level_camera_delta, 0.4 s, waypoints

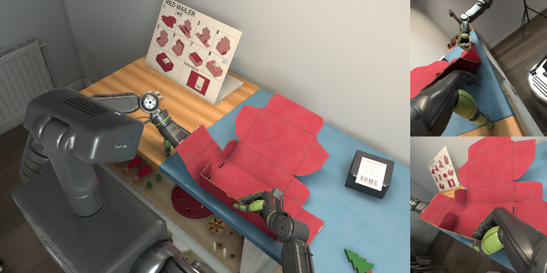R 104 972 680, -83 43 35, 48 24 84, 0, tips 14 24 124, 19 36 119, 4 42 123, -12 44 120, -27 49 109. L -86 1007 871, 13 99 -10, -78 16 61, 96, tips 15 12 123, 21 -106 124, 4 -105 125, -13 -107 122, -27 -101 104. Base. Camera 1893, 0 72 70, 100 0 0

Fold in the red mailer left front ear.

R497522502493500494500t502523494i498487490m502496498r500500500l500500500 L532488474490500486500t500500499i500499500m500499500r500499500l500497498 B500500500
